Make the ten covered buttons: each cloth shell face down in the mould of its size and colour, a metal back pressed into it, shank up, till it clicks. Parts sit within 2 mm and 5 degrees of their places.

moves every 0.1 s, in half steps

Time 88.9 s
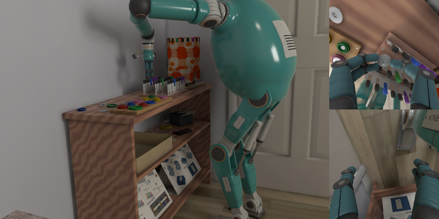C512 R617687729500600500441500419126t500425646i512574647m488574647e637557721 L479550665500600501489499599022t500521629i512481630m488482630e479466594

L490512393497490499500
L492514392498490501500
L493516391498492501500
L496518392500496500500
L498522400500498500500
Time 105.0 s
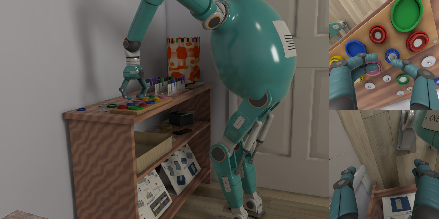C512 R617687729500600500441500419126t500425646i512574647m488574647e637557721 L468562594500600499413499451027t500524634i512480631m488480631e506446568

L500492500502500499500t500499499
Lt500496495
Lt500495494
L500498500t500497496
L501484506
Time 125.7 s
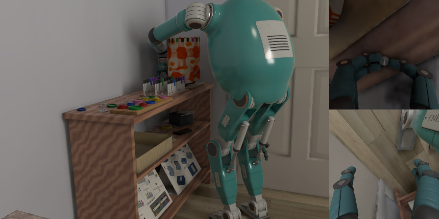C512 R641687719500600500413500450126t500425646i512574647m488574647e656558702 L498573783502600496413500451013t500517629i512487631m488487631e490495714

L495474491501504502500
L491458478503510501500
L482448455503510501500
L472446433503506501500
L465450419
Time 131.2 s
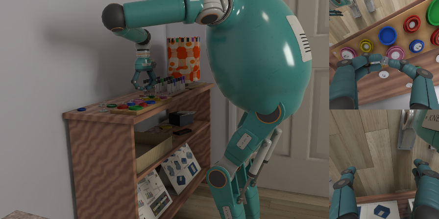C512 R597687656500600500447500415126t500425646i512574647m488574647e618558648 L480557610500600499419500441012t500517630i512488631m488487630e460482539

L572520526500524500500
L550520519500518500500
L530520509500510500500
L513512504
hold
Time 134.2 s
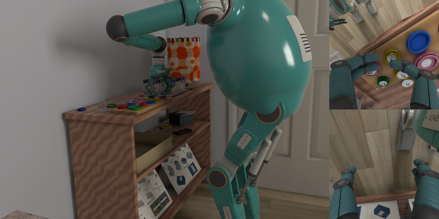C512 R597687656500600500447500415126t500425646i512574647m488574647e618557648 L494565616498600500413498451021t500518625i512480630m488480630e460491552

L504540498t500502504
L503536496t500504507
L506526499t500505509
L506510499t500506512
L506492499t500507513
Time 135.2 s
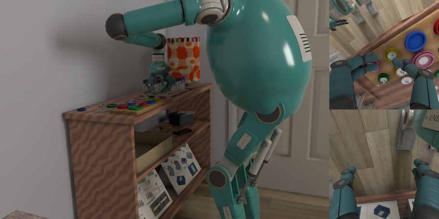C512 R597687656500600500447500415126t500425646i512574647m488574647e618558648 L494562616499600499413499451027t500524633i512480630m488480630e460489552

Lt500496495
L497496499t500503497i500495500m500496500
L487486500
L468480503i500496500
L443486507t500501500m500498500
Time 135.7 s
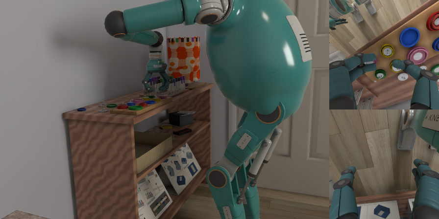C512 R597687656500600500447500415126t500425646i512574647m488574647e618557648 L489558616499600499413499451032t500525629i512476631m488477630e459487550

L421494509e497478481
L408500509e498482483
L404506509500502500500e498490488
L403510507e499498494
L403510507500500500500e501500502
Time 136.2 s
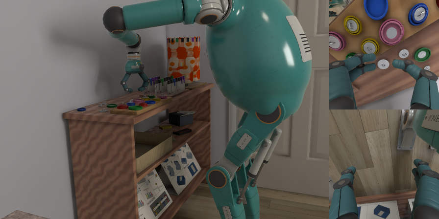C512 R597687656500600500447500415126t500425646i512574647m488574647e618558648 L463559619500600499413500451032t500525629i512476631m488476630e459484547

L404512509e500502509
L405514508
L404516509
L406514510
L416518507
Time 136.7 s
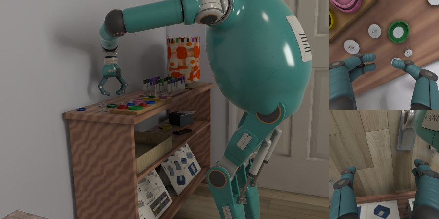C512 R597687656500600500447500415126t500425646i512574647m488574647e618558648 L437563622501600499413500451032t500525629i512476631m488476630e459486553

L431516506
L453516504
L472514503
L489510501
L497504499500500500500
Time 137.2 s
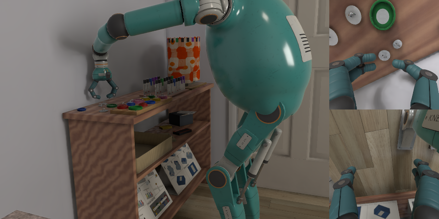C512 R597687656500600500447500415126t500425646i512574647m488574647e618558648 L428567623500600499413500451032t500525629i512476631m488476630e460489559

hold
hold
L501516502
L501532502501500502500
L500532500
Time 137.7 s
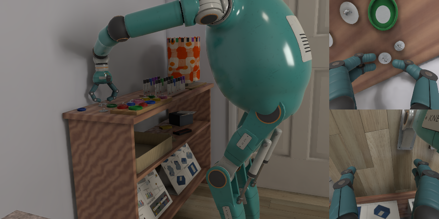C512 R597687656500600500447500415126t500425646i512574647m488574647e618558648 L428571623500600500413500451032t500525629i512476631m488476630e461491559

L499520498
L500510500
L501504502
hold
hold
Lt500495500i500504500m500504500
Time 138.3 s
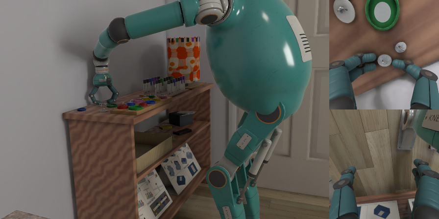C512 R597687656500600500447500415126t500425646i512574647m488574647e618558648 L428573623500600500413500451032t500525629i512476631m488476630e461492560

Lt500494500i500505500m500505500
Li500505500
Lt500497500i500505500m500505500
Lt500498500i500505500m500505500
Lt500502500i500501500m500501500
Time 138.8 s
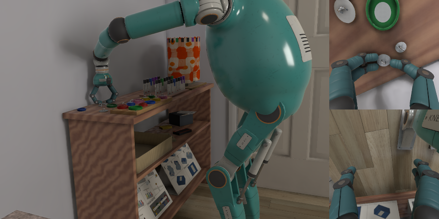C512 R597687656500600500447500415126t500425646i512574647m488574647e618558648 L428573623500600500413500451022t500520630i512481631m488481631e461492560

Lt500500499i500502499m500501499
Lt500497497i500503498m500502498
Li500503498m500503498
L502494499
L503484496t500495498i500505498m500505499
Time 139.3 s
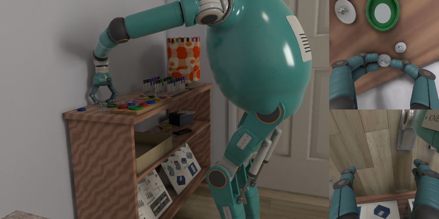C512 R597687656500600500447500415126t500425646i512574647m488574647e618558648 L428572623500600500413500451022t500521629i512481631m488482630e461492560

L509470486500498500500
L517462471
L529462451500498500500m500504498
L540468434500496500500
L545476425499494498500
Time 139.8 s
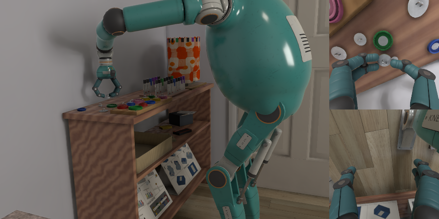C512 R597687656500600500447500415126t500425646i512574647m488574647e618558648 L436563610499600500414499449022t500521630i512482631m488482631e459485545

L546482423499494498500
L546488424
L548490423499496498500e518468421
L547492422501494497500e523466423
L546494424502494499500e528468427
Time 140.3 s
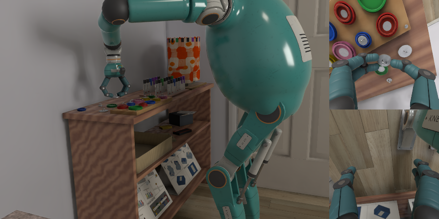C512 R597687656500600500447500415126t500425646i512574647m488574647e618558648 L449560589500600500417500445022t500521630i512482631m488482631e463477522

L543496431500496500500
L537502441499496498500
L525506458
L516508474
L508508489
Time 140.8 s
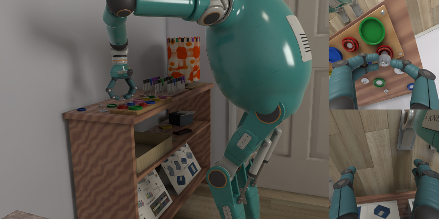C512 R597687656500600500447500415126t500425646i512574647m488574647e617557649 L456561576500600500418500443022t500521630i512482631m488482631e469472510

hold
L500500500
hold
L500502500
L498516501
L498528501
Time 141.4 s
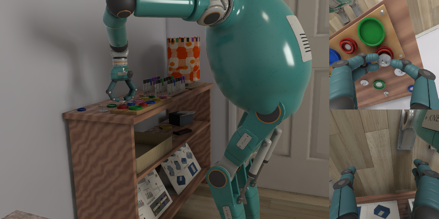C512 R597687656500600500447500415126t500425646i512574647m488574647e617557649 L456563576500600500418500443022t500521630i512482631m488482631e469473510

L500526500
L500516500
L500508500
hold
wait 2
Lt500497499i500502499m500502499
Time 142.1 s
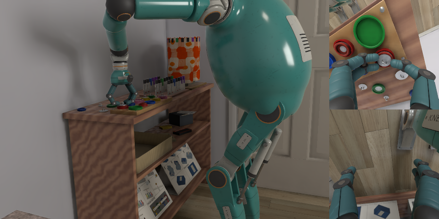C512 R597687656500600500447500415126t500425646i512574647m488574647e617557649 L456566576500600500418500443022t500521630i512482631m488482631e469475511

L500496500t500501500i500501500m500501500
L500492500t500502500i500498500m500498500
L501486502t500503500i500497500m500497500
L510484506t500505500i500494500m500493500
L520486512t500503500
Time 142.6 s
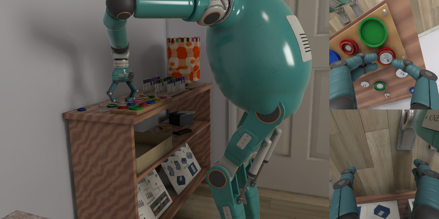C512 R597687656500600500447500415126t500425646i512574647m488574647e617557649 L458563577500600500418500443030t500525630i512478631m488479631e469474510

L522494516m500496500
L519502515
L511514508
L504526503
L503534501t500500501
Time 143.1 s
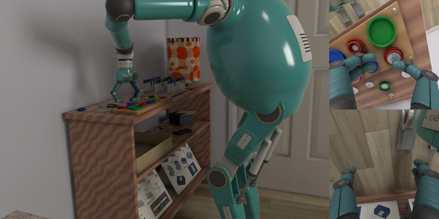C512 R597687656500600500447500415126t500425646i512574647m488574647e617557649 L461565580499600500418499443030t500523626i512476631m488476631e468476512

L505542497
L504540495t500503506
L507532496t500505508
L508514498t500506511
L508496498t500507512
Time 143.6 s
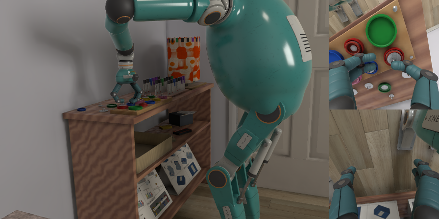C512 R597687656500600500447500415126t500425646i512574647m488574647e617557649 L461565580498600499418498443029t500522625i512476631m488476631e468477513

L507484496t500508511e503484496
L502476495501498497500t500508509
L498482496
L500492500t500499499
Lt500496495
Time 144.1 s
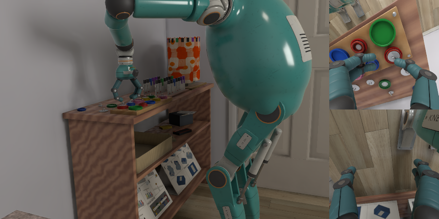C512 R597687656500600500447500415126t500425646i512574647m488574647e618557648 L461561580500600500418499442036t500529634i512476631m488476631e468474512

Lt500495495
hold
L498498501t500503499i500496500m500496500
L490488503t500503499
L478480505
L453484509
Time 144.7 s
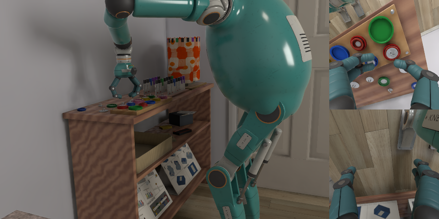C512 R597687656500600500447500415126t500425646i512574647m488574647e617557649 L459559580500600500418500442039t500528630i512473631m488473631e468473512

L429492512
L416500516
L410506517
L408510518
L410512517e480518549
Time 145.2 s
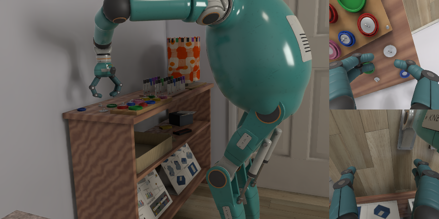C512 R597687656500600500447500415126t500425646i512574647m488574647e617557649 L436559585500600500418500442040t500529629i512472631m488472631e464477520

L410514517
L410516517
L420516514
L431518511498500501500
L452518507
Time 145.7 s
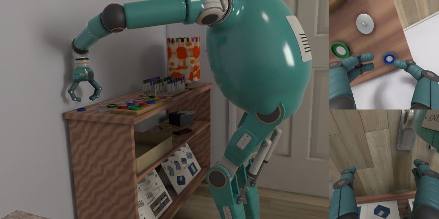C512 R597687656500600500447500415126t500425646i512574647m488574647e618558648 L414563589501600499418500442040t500529629i512472631m488472631e460483536

L471516506
L486510503501500502500
hold
hold
hold
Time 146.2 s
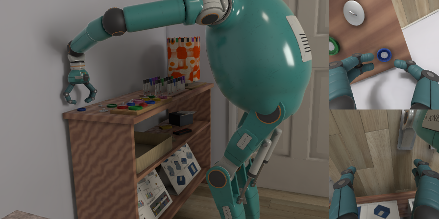C512 R597687656500600500447500415126t500425646i512574647m488574647e618558648 L410566590500600500418500442040t500529629i512472631m488472631e460486540

L502518499
L501536497
L499534498
L500522500
L500510500
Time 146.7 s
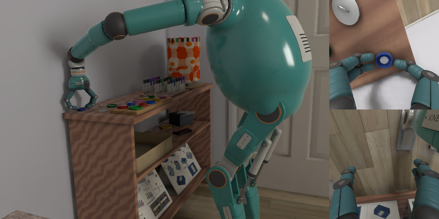C512 R597687656500600500447500415126t500425646i512574647m488574647e618558648 L410572590500600500418500442040t500529629i512472631m488472631e460489541

hold
L500500500
hold
Lt500493500i500505500m500504500
Lm500505500
Li500505500m500505500
Li500505500m500505500
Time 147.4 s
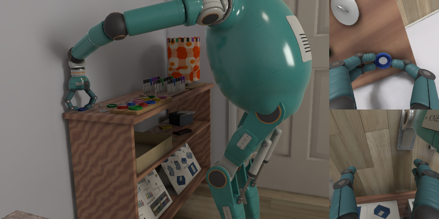C512 R597687656500600500447500415126t500425646i512574647m488574647e618558648 L410572590500600500418500442031t500523630i512476631m488476631e460489541

Lt500503499i500501499m500501499
Lt500501499i500502499m500502499
Lt500498498i500503498m500503498
Lt500498499i500502499m500502499
Lt500497499i500503499m500503499
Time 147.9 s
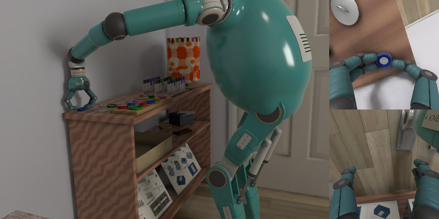C512 R597687656500600500447500415126t500425646i512574647m488574647e618558648 L410572590500600500418500442030t500525629i512478630m488477630e460489541

L503492501t500496499i500504499
L505484502m500504499
L521472502500504500500t500495498i500505499
L543464505500510500500m500504499
L568464510500514500500t500494498i500505498
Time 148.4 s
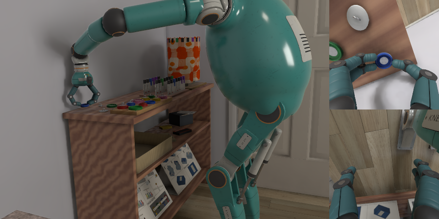C512 R597687656500600500447500415126t500425646i512574647m488574647e618558648 L415567590500600500416500445030t500525629i512478631m488478630e460485536

L591472514500518500500m500505499
L599482514500520500500
L601488513499520498500
L602490515499522498500
L602492515499522498500e503486489
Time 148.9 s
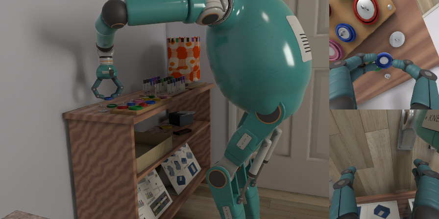C512 R597687656500600500447500415126t500425646i512574647m488574647e618558648 L441562594499600499408499462030t500525630i512478631m488478631e462480527

L604494514499520498500e502488495
L599494514501520497500
L601498513501522497500
L599498514500520500500
L592502513499518498500
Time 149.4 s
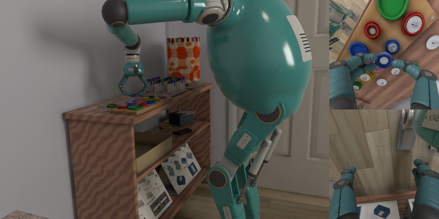C512 R597687656500600500447500415126t500425646i512574647m488574647e617557649 L469560597499600499402499481030t500525630i512478631m488478631e462479527

L578504512499516498500
L556508507500512500500
L534510505500508500500
L515508503
L504502500501500497500
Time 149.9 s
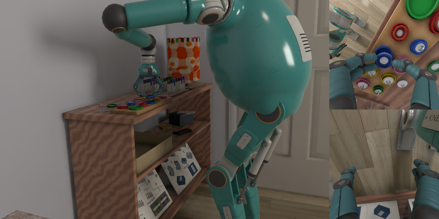C512 R597687656500600500447500415126t500425646i512574647m488574647e617557649 L483562599499600499400499491030t500525630i512478631m488478631e461483532

hold
hold
L500516500
L500530500e499512507
L501528497
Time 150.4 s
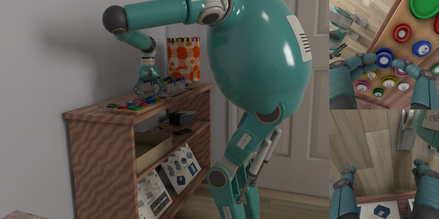C512 R597687656500600500447500415126t500425646i512574647m488574647e618558648 L483565599500600499400500490030t500525630i512478631m488478631e461485532

L500518500
hold
hold
hold
L500502500t500496498i500504498m500504498
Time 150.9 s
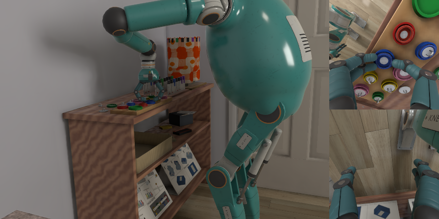C512 R597687656500600500447500415126t500425646i512574647m488574647e618558648 L483568599500600500400500490030t500525630i512478631m488478631e461486532

Lt500499500i500501500m500501500
Lt500501500i500499500m500499500
L498498501t500502500i500497500m500497500
L496488500498502501500t500504500i500496500m500496500
L488478502498506501500t500505500i500495500m500495500
L466472504500520500500t500507500i500492500m500492500
L439472509500534500500
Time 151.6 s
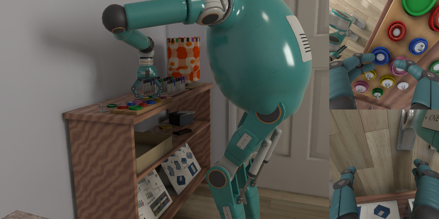C512 R597687656500600500447500415126t500425646i512574647m488574647e618558648 L480564599500600499400500498040t500530629i512473631m488472631e461483531

L416480512500546500500
L402494515500556500500
L395502514500560500500e496490513
L396508513500558500500e495494521
L405510513501554502500
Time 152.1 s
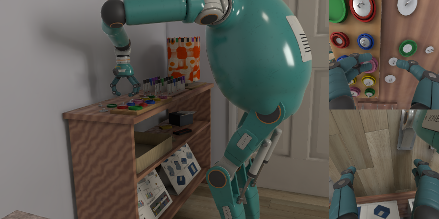C512 R597687656500600500447500415126t500425646i512574647m488574647e618558648 L453562603500600499411501546049t500533630i512468631m488468631e460479534

L420514510501546502500
L446516508501532502500
L467516506500520500500
L486510503500510500500
hold
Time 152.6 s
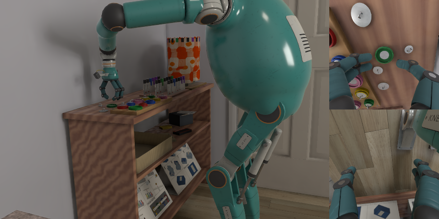C512 R597687656500600500447500415126t500425646i512574647m488574647e618558648 L440565605501600499427501568049t500533630i512468631m488468631e460482539

hold
L500520500501500502500
L500536500
L502534499
L500522500
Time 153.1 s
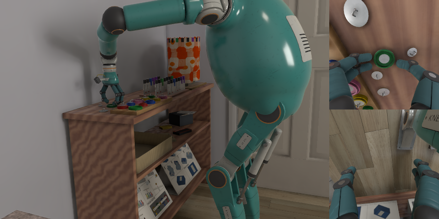C512 R597687656500600500447500415126t500425646i512574647m488574647e618558648 L440571605500600500427500568049t500533630i512468631m488468631e460485539

L500512500
hold
hold
Lt500496500i500504500m500504500
Lt500490500i500505500m500505500
Li500505500
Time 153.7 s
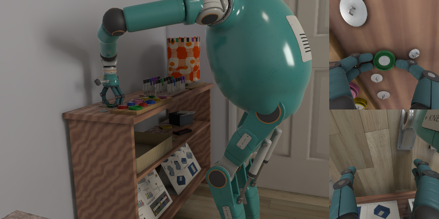C512 R597687656500600500447500415126t500425646i512574647m488574647e618558648 L440573605500600500427500568043t500530630i512471631m488470631e460486540

Lt500494500i500505500m500506500
Lt500500499i500502499m500502499
Lt500498498i500504498m500504498
Lt500496497i500505498m500505498
Lt500495497m500504498
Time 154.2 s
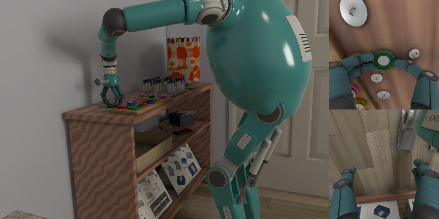C512 R597687656500600500447500415126t500425646i512574647m488574647e618558648 L440572605500600500427500568040t500528630i512472631m488472631e460486539

L500498500t500494498
L502492499t500494498
L503482496501502502500m500504499
L512468485500508500500
L526458468500516500500
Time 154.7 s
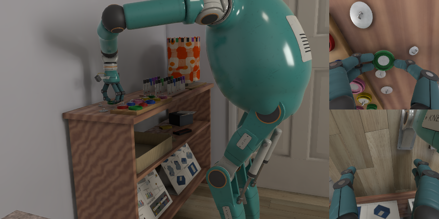C512 R597687656500600500447500415126t500425646i512574647m488574647e618558648 L442567603499600500430500571039t500528630i512472631m488472631e460483537

L542462451500524500500
L556472438500532500500
L561482430499536498500
L561488430499536498500
L559492431500536500500e528466436
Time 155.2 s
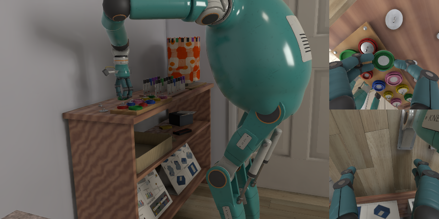C512 R597687656500600500447500415126t500425646i512574647m488574647e618558648 L457561585499600500455499589039t500528630i512472631m488472631e465474519

L559496431499536498500e530468444
L553498437497532499500e529470447
L546502445500528500500
L534508462499520498500
L519510477499512498500
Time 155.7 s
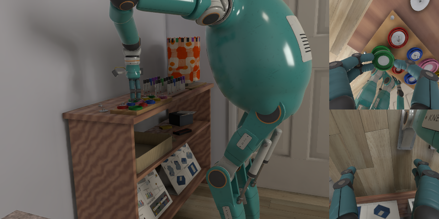C512 R597687656500600500447500415126t500425646i512574647m488574647e618558648 L469561571499600500479500598039t500528630i512472631m488472631e472468506

L510510488
hold
hold
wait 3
L499500503
hold
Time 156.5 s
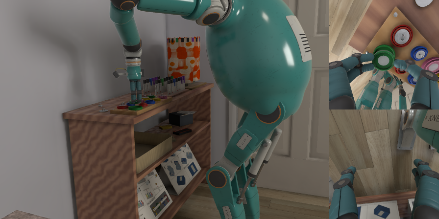C512 R597687656500600500447500415126t500425646i512574647m488574647e618558648 L470562570500600500480500598039t500528630i512472631m488472631e473468505

L498500501
hold
hold
L500514500
L501528502
L501526502
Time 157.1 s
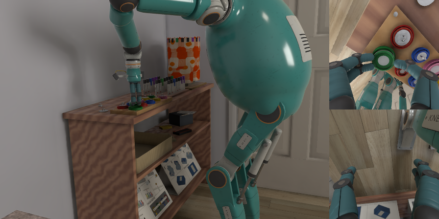C512 R597687656500600500447500415126t500425646i512574647m488574647e618558648 L470565570500600500480500598039t500528630i512472631m488472631e472470506

L502516499
hold
L500502500
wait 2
Lt500496498m500503499
L500502500t500499500i500501500m500501500
L500500500t500501500i500499500m500499500
L500498500t500502500i500498500m500498500
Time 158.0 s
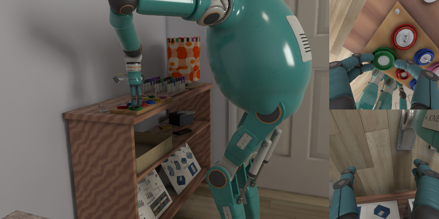C512 R597687656500600500447500415126t500425646i512574647m488574647e618558648 L470567570500600500480500598040t500529630i512472631m488472631e471471506

L498488501500502500500t500504500i500496500m500496500
L492478502i500496500m500497501
L472472507501504502500m500498500
L454474515500508500500i500499500
L432482521500512500500
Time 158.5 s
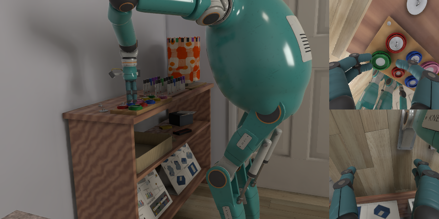C512 R597687656500600500447500415126t500425646i512574647m488574647e618558648 L464562572499600500484500599048t500532630i512468631m488468631e472469507

L419494526500514500500
L414504526500516500500
L414510526500516500500e476514541
L422512524498514501500
L434514520498510501500
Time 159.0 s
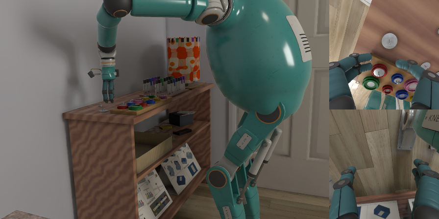C512 R597687656500600500447500415126t500425646i512574647m488574647e618558648 L442563579500600500498500600048t500533630i512468631m488468631e466472517

L457518513500506500500
L475516508501504502500
L490510503
hold
hold
